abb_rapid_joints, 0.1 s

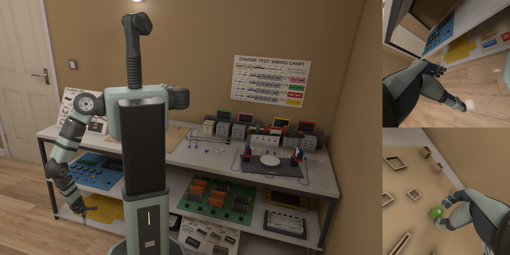R joints 85 -1 48 42 56 11 1, 651 -154 831, 1 1 -100, 79 -61 0, 36, tips 13 15 104, 20 63 105, 5 64 105, -8 34 56. L joints 154 146 -44 65 -26 -1 -131, 167 304 527, 1 -2 -100, -100 0 -1, 81, tips 13 10 103, 18 -89 104, 3 -90 105, -11 -90 102. Torso joints 782. Base. Camera -1144 177 1620, 86 -32 -40, -34 -94 3
T_ROB_R: MoveAbsJ [85.4,-1.3,47.8,41.7,55.7,10.6,0.9], vmax, fine, tool0;
T_ROB_R: g_MoveTo 35.7;
T_ROB_R: Set_thumb [12.7,15.2,104.3];
T_ROB_R: Set_index [19.8,63.5,105.3];
T_ROB_R: Set_middle [5.2,63.5,105.3];
T_ROB_R: Set_ring [-8.3,33.6,55.6];
T_ROB_L: MoveAbsJ [154.1,146.1,-43.9,65.0,-25.7,-1.3,-131.1], vmax, fine, tool0;
T_ROB_L: g_MoveTo 80.6;
T_ROB_L: Set_thumb [12.6,10.3,103.3];
T_ROB_L: Set_index [17.7,-89.0,104.3];
T_ROB_L: Set_middle [3.4,-89.5,105.3];
T_ROB_L: Set_ring [-10.5,-90.1,102.1];
Set_torso [782.0];
Set_base [0.0,0.0,0.0];

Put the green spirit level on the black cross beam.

T_ROB_R: MoveAbsJ [83.1,-2.6,46.8,38.1,54.3,9.9,0.1], vmax, fine, tool0;
T_ROB_R: Set_thumb [12.8,15.0,104.3];
T_ROB_R: Set_index [19.8,63.2,105.3];
T_ROB_R: Set_ring [-8.3,33.6,55.7];
